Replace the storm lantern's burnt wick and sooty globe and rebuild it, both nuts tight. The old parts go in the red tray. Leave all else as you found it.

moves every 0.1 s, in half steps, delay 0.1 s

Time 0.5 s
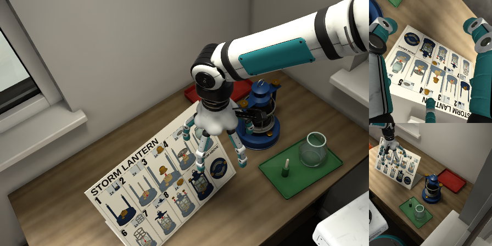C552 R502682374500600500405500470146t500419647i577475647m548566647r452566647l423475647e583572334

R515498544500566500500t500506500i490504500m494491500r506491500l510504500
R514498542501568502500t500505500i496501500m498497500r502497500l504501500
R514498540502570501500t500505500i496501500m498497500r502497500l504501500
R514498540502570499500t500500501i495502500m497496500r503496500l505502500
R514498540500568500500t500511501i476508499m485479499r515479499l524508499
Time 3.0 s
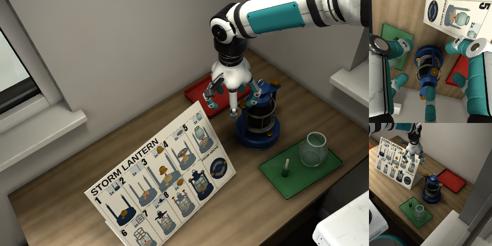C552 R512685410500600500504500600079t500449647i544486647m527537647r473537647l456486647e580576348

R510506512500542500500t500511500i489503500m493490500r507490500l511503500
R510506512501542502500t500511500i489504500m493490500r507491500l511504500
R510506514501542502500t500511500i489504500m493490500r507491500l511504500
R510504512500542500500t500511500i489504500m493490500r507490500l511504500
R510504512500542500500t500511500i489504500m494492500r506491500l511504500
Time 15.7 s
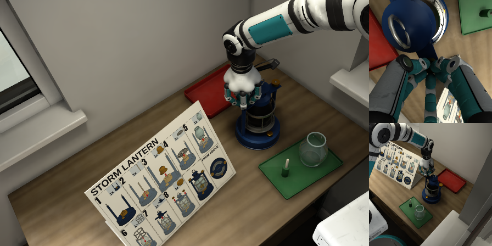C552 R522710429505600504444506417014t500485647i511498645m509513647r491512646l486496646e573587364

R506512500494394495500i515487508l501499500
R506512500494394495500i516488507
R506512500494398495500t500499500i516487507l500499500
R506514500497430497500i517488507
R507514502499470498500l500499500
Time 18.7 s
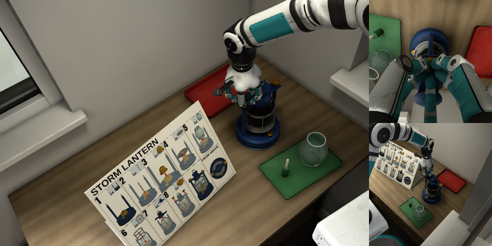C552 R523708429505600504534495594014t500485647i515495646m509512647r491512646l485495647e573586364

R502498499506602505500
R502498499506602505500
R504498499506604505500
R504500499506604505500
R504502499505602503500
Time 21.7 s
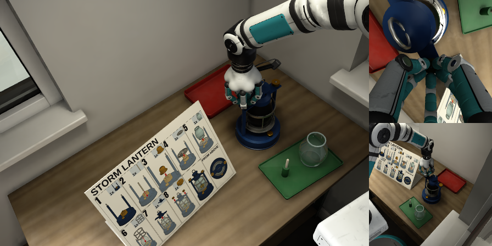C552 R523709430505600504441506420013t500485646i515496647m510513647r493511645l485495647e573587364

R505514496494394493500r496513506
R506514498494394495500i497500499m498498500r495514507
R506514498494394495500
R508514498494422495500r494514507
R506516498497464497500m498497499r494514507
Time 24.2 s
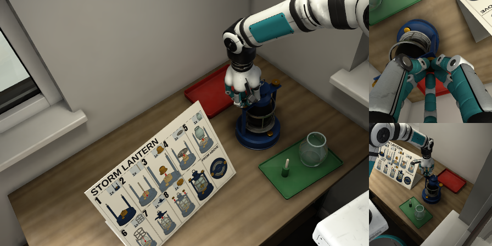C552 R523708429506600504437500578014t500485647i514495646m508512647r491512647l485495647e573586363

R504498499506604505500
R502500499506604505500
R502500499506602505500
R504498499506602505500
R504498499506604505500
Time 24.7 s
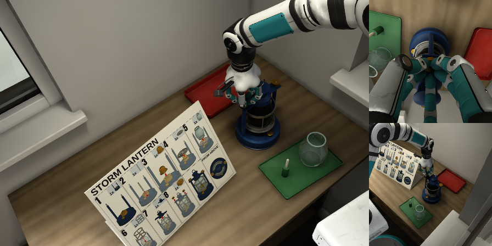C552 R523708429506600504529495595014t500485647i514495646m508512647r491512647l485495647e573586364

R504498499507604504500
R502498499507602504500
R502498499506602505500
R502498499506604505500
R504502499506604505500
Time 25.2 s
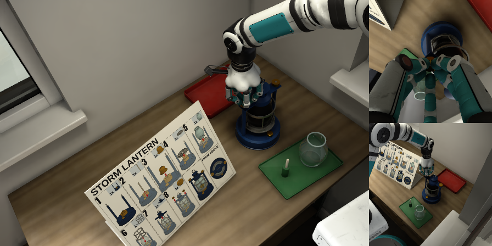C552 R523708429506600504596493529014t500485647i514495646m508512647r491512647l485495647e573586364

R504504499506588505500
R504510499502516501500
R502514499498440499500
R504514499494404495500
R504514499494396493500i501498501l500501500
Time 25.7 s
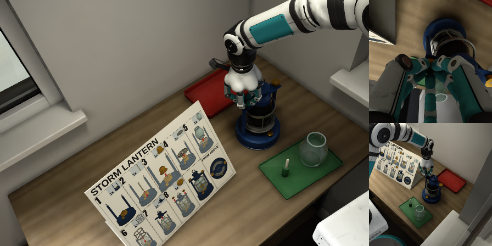C552 R523709429505600504599495513014t500485646i514497645m508512647r491512647l486495646e573586364

R504514499494394493500t500501500
R506514498493394496500i501497502r501500499
R506512498493394496500
R506512498494394495500l500502501
R506512498494394493500m501500500
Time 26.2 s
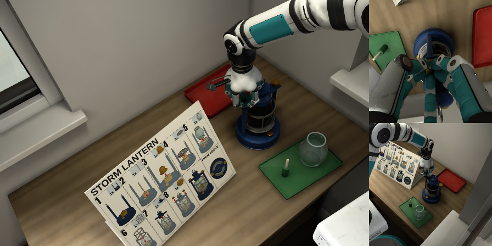C552 R523709429505600504544494589014t500485647i514496646m508512647r491513647l486494646e573587364

R506512498494394493500i501499501r501499500l500503501
R506512498492394494500
R506512498493394496500
R506512500494396495500l499503500
R506512498494396495500
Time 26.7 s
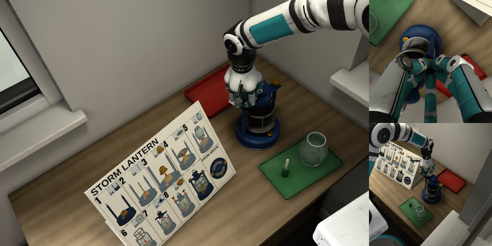C552 R523709429505600504450499587014t500485647i514495646m508512646r491512647l486494647e573587364

R506512498494394493500
R506512498494394493500
R506512498494394493500m502500501
R506512498494394493500l500502499
R506512498494394493500i501500501
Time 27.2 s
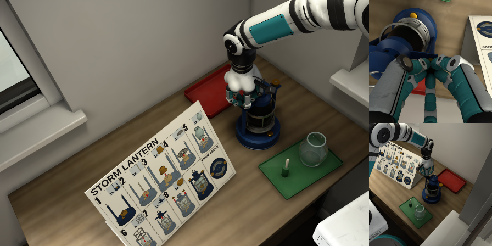C552 R523709429505600504400505508013t500486646i514495647m508512646r491511646l485496647e573587364

R506512500494394493500m502501502r500501500
R506512500494394495500l500501500
R506512500494396495500l501500500
R506512500494396495500l501499500
R506512500494394493500m503501502l501498500
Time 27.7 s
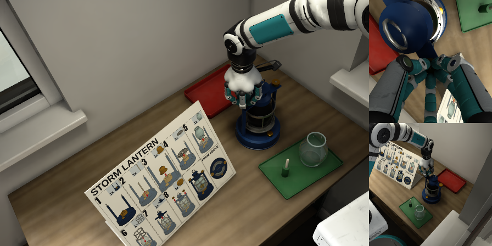C552 R522709429505600504438506422013t500486647i515496647m508512646r492512646l485497646e573587364

R506512500494394493500
R506512500494394495500
R506512500494394495500i499499499
R506512500497414497500
R506512500499454498500i498498499m504499501l500498501
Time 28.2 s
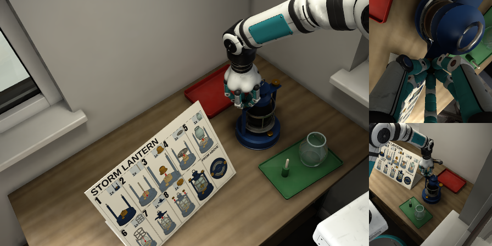C552 R522709429505600504529502404014t500486646i515496647m508513647r492512646l486496646e573587364

Rt500499500
Rl499498501
hold
R506506500500518500500i498501499m505498501
R506496500502560501500l499497501
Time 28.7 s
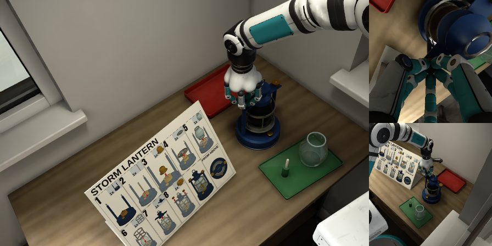C552 R523709429505600504538502408014t500485646i515494647m508513647r492512646l486496646e573586364

R506486500505592503500l499497502
R504486499506602505500i500501500m499500500l500498501
R504492499506602505500m497501499l500501500
R502500499506602505500l501502499
R502502499506604505500
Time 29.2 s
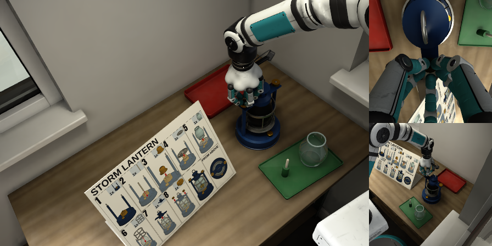C552 R523707429505600504455506411015t500485646i514495646m510512647r491513647l485494647e574586363

R502502499506604505500
R504500499506602505500
R504498499505602503500
R502498499505604503500
R502498499506604505500
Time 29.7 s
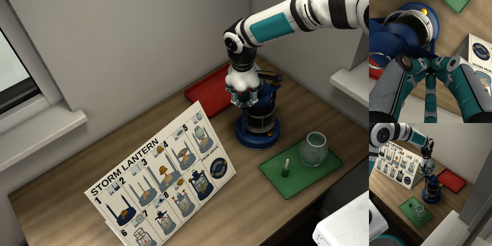C552 R523708429506600504401506488014t500485646i514495646m509512647r491513647l486495647e574586363

R504498499506604505500
R504498499506602505500
R502498499506602505500
R502498499506604505500
R502498499506604505500
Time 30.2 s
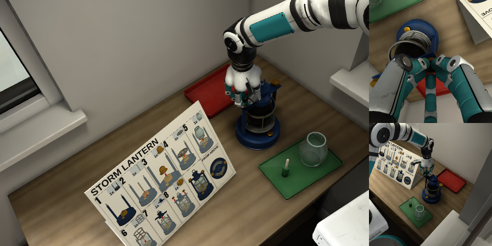C552 R523708429506600504435501576014t500485646i514495646m509512647r491513647l486495647e574586363

R504498499507602504500
R504498499507602504500
R502498499506604505500
R502498499506604505500
R504500499506604505500
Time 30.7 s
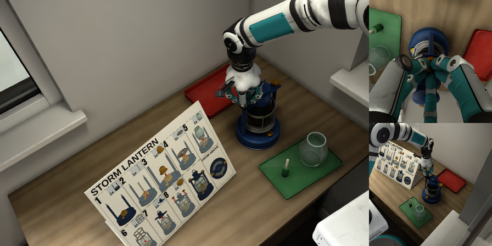C552 R523708429506600504526495596014t500485646i514495646m509512647r491513647l486495647e573586363

R504500499506602505500
R504498499506602505500
R502498499506604505500
R502498499507604504500
R504500499507602504500
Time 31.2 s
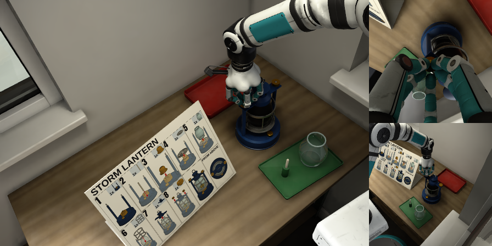C552 R523708429506600504595493532014t500485646i514495646m509512647r491513647l486495647e573586364

R503504497506596505500
R502508499501534502500
R502514499498452499500
R504516499495406497500i501499501
R506514498494396495500
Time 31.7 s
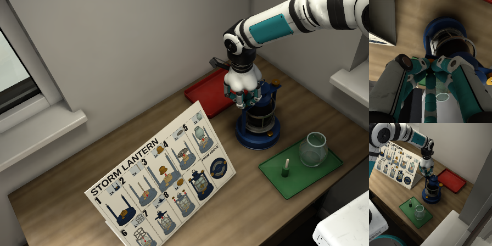C552 R523709429505600504599494509014t500485646i513498645m509512647r491513647l486495646e573586364

R506514498494394493500i502497502r500499500
R505514496494394493500i503496502
R505514496492394494500i503495503
R506514498492394494500
R506514498494394493500t500501500i504494504l501501500
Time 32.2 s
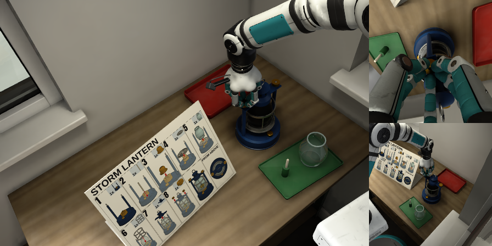C552 R522709429505600505548494588015t500485646i512498644m509512647r491513647l485495647e573587364

R508514498494394493500
R507514496492394494500i506494505l501502500
R508514498492394494500i506493505
R508514498494394493500i507493506l502502500
R508514498494394493500i508493506
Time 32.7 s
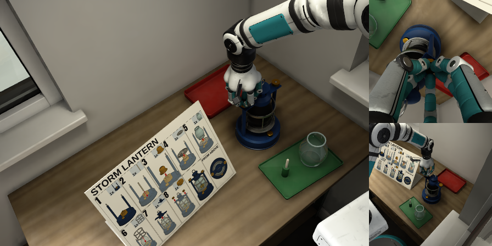C552 R522709429505600504454499589014t500485646i511497645m509512647r491512647l485495647e573587364

R508514498494394493500
R508514498494394495500t500499500i510492506l502502499
R508514498494394495500i511491506
R508514498494394493500
R506514498494394493500i512491507l501502498
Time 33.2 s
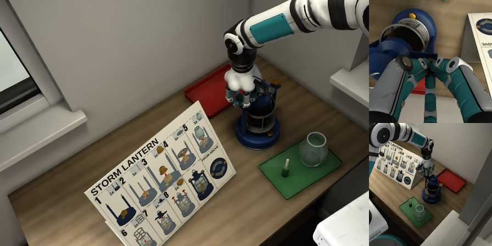C552 R523709429504600504401504512014t500485646i511497645m509512647r491512647l486495647e573586364

R506514498494394493500i513490507m499500500
R506514498496394495500
R506514498496394495500i514490507
R508514500494394495500i514489507m499499500
R506514500494394493500i515489507m500499500
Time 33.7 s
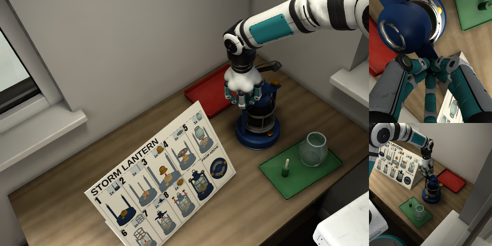C552 R522709429505600504428506431014t500485646i512497645m509513647r491512647l486496646e573587364

R506514500494394495500
R506514500494394495500i515488507l501500500
R506514500494394495500i515488507
R506514500495406497500i516488507
R506514500498446499500i516489508m499500499l500499501
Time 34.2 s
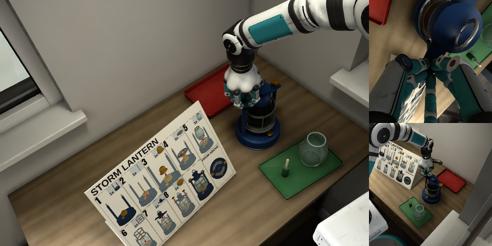C552 R523709429506600504525502403014t500485646i513496646m509512647r491512647l486497646e573587364

Ri516489508
R506514500500496500500l500498501
Ri517489507
R505512503500510500500i517489507m500500501
R505498503501550502500l500498501
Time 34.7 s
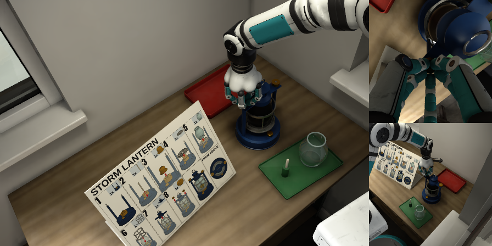C552 R523709429505600505538502408013t500485646i513495646m508512646r491512647l486497646e573586364

R505488503503586503500i517490507l499498501
R504488501506600505500i505499502
R506494498506602505500i500501499l500500499
R505498496506604505500i493506496l500501499
R501500498506604505500i490507495
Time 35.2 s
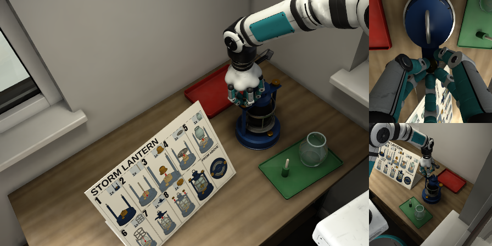C552 R523707429506600504458506409014t500485646i524488652m508512647r491512647l486495647e574586363

R502502499506602505500i492507496
R502500499506602505500i494504497
R502498499506602505500
R502498499506602505500
R504498499506604505500
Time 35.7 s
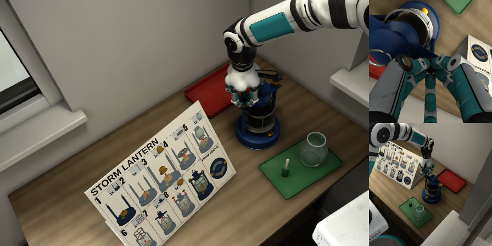C552 R523708429505600504401506484014t500485646i515495647m508512647r491512647l486495646e574586363

R504498499506604505500
R502498499506602505500
R502500499506602505500
R504500499506602505500
R504498499506604505500
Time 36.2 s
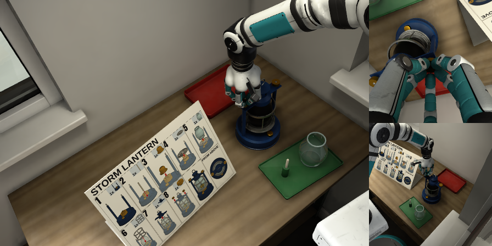C552 R523708429505600504431501573014t500485646i515495646m508512647r491512647l486495646e574586363

R502498499506604505500
R502498499506602505500
R504498499506602505500
R504498499506604505500
R504498499506604505500
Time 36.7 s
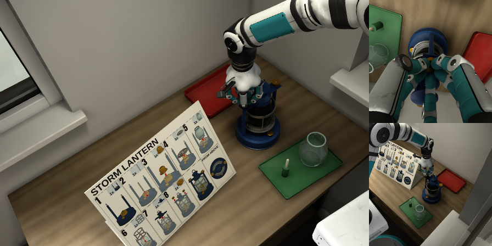C552 R523708429505600504521495598014t500485646i515495646m508512647r491512647l486495646e574586363

R502498499506602505500
R502498499506602505500
R502498499506602505500
R504500499506602505500
R504504499506598505500
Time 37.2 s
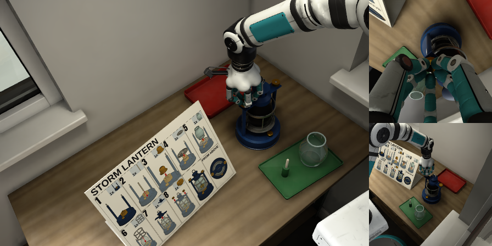C552 R523708429505600504593494537014t500485646i515495646m508512647r491512647l486495646e574586363

R504510499502532501500
R502514499497448497500
R504514499494406495500
R505514496494396495500i501498502
R505514496494394495500l500501501
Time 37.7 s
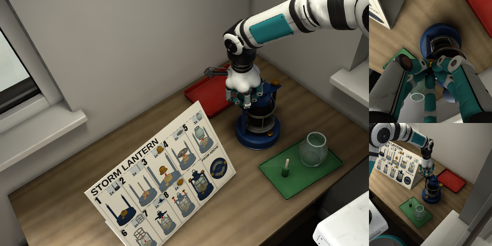C552 R523709429505600505586493551014t500485646i513498645m508512647r490512647l486495646e573586364

R505514496492396494500i502496503
R506514498492396494500m501500499
R506514498494396493500i504495504r502500500
R506514498494396493500i505495504r502500499
R508514498494394493500i506494504m501500500l500502500
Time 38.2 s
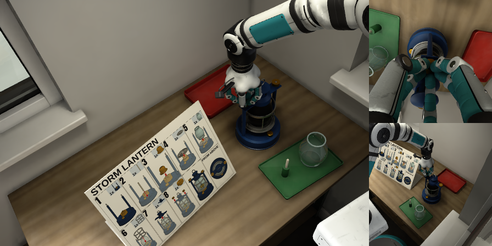C552 R522709429505600505506495600014t500485646i511498644m508512646r491513647l486494647e573586364

R508514498494394493500t500501501i507494505r501499499
R508514498494396493500
R508514498492396494500i508494506l500502500
R508514498492396494500i509493506
R506514498494396495500i510492506
